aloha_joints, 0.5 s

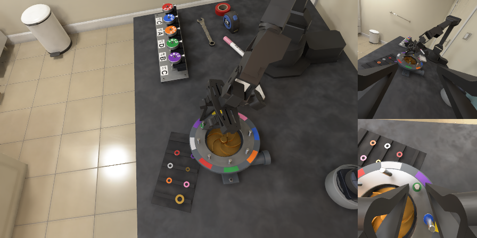R joints 56 6 119 -32 41 -114, 345 -181 868, 46 6 -89, 20 -98 4, 28. L joints 29 -13 138 98 57 76, 274 158 1019, 4 -98 -21, -93 -12 34, 66. Camera 357 120 1438, 10 -49 -87, -99 2 -12
[0.502, -0.234, 2.415, 1.711, 1.003, 1.335, 1.00, 0.969, 0.105, 2.076, -0.566, 0.708, -1.993, 0.42]

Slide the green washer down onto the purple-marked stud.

[0.502, -0.234, 2.415, 1.711, 1.003, 1.335, 1.00, 0.973, -0.005, 1.999, -0.485, 0.882, -2.105, 0.50]
